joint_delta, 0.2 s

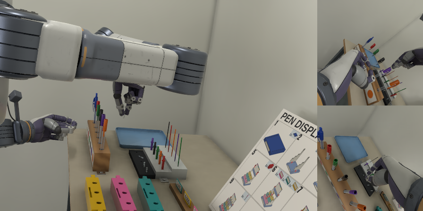R joints 84 16 -89 101 46 -92 87, 559 17 935, 2 -5 -100, 100 -7 2, 0, tips 15 38 125, 16 55 126, 6 43 72, -10 40 64, -21 39 58. L joints -24 11 -26 125 -68 -28 153, 450 90 877, 78 -63 -7, -63 -78 0, 3, tips 18 -34 106, 18 -61 108, 6 -43 74, -10 -40 66, -21 -40 59. Torso joints 660. Camera -258 -826 1245, 73 64 -23, 68 -73 13

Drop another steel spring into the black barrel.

R518435510484521457529500t500501500i500499499m500500500r500500499l500500499 L500501499501503499498501t500500500i499500500m500500499r500500500l500500500 T499
